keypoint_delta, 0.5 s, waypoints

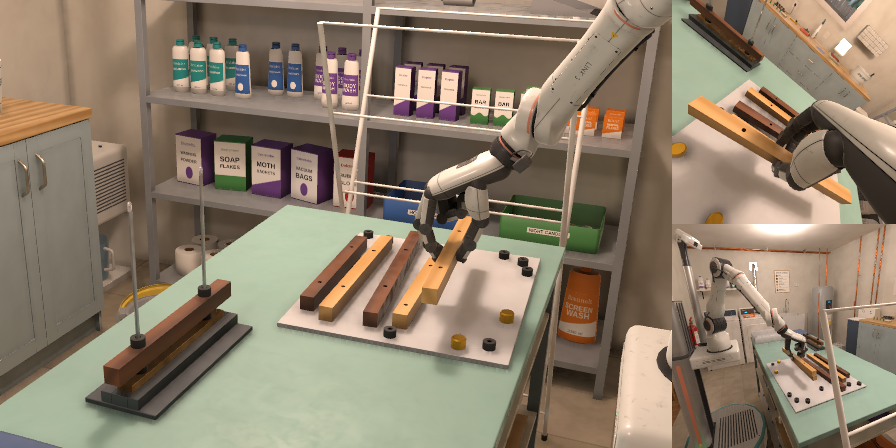R 222 554 1385, 0 100 1, -95 0 32, 20, tips 21 47 176, 33 88 178, 8 89 177, -14 60 80, -31 59 72. Base. Camera 664, 1 34 94, 100 -2 0

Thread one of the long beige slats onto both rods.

R415437436485499502513499493t503530489i497482494m499487495r500501500l501500500 B500500500
